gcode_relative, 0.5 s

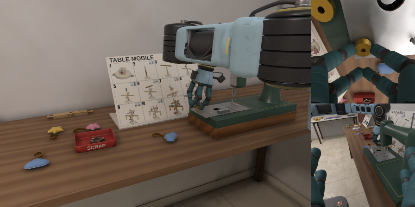R 369 -337 265, 19 98 -7, 98 -20 -9, 112, tips 19 -66 131, 19 66 131, -19 66 131, -19 -66 131. L 558 110 94, 1 25 -97, -100 4 0, 16, tips 19 16 130, 19 -16 131, -19 -5 127, -19 6 127. Camera -162 516 370, 90 -31 -31, -33 -94 -2

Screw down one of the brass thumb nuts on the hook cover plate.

T2 G91 G1 X11.2 Y-12.1 Z-0.1 A-0.1 B-0.1 C-59.9 S1.5
T2 M100 (index) 0.0 1.3 -0.5
